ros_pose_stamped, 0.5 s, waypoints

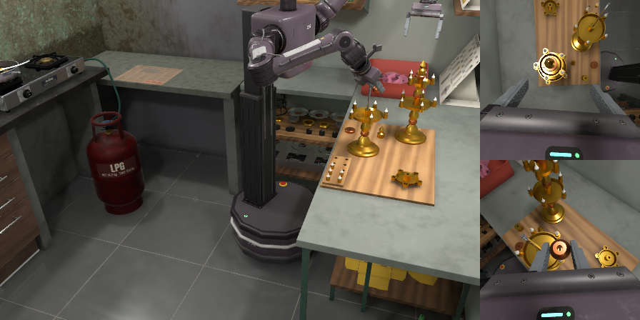R 532 -116 1106, 27 61 -75, 91 -41 0, 36. L 570 205 1235, 6 -35 -93, -99 -17 0, 110. Base. Camera 1108 -1688 1763, -54 67 -51, 79 61 -4
right_pose: {position: {x: 0.5315, y: -0.1159, z: 1.1061}, orientation: {x: -0.785, y: -0.508, z: -0.298, w: 0.194}}
right_gripper: {position: 0.0356}
left_pose: {position: {x: 0.5699, y: 0.2052, z: 1.2355}, orientation: {x: 0.753, y: -0.633, z: 0.138, w: 0.116}}
left_gripper: {position: 0.1100}
base: {forward: 0.0000, left: 0.0000, turn_left: 0.000}

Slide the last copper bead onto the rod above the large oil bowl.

right_pose: {position: {x: 0.4838, y: -0.0373, z: 1.1362}, orientation: {x: -0.784, y: -0.506, z: -0.300, w: 0.197}}
right_gripper: {position: 0.0002}
left_pose: {position: {x: 0.5698, y: 0.2060, z: 1.2354}, orientation: {x: 0.753, y: -0.633, z: 0.138, w: 0.116}}
